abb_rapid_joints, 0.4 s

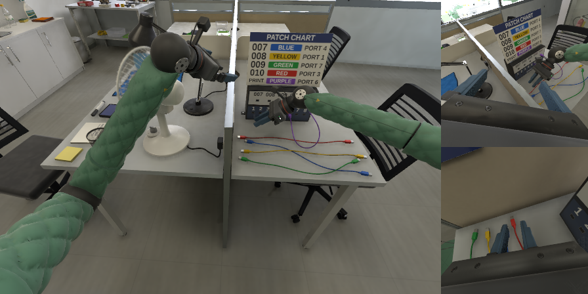R joints 66 51 -74 93 -68 50 -52, 856 -196 95, 16 75 -64, 98 -21 0, 26. L joints 50 19 -35 122 -145 80 -1, 774 -32 375, 72 -56 -42, -70 -62 -36, 110. Torso joints 612. Base. Camera 146 -6 626, 72 -3 -69, -4 -100 0
T_ROB_R: MoveAbsJ [65.6,51.2,-74.0,93.0,-68.3,50.3,-52.4], vmax, fine, tool0;
T_ROB_R: g_MoveTo 25.7;
T_ROB_L: MoveAbsJ [49.6,19.4,-34.6,122.3,-144.6,79.5,-0.6], vmax, fine, tool0;
T_ROB_L: g_MoveTo 110.0;
Set_torso [612.4];
Set_base [0.0,0.0,0.0];

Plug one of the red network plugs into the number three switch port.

T_ROB_R: MoveAbsJ [63.8,46.8,-74.5,89.4,-67.9,52.9,-58.3], vmax, fine, tool0;
T_ROB_L: MoveAbsJ [49.7,19.3,-34.6,122.4,-144.6,79.6,-0.6], vmax, fine, tool0;
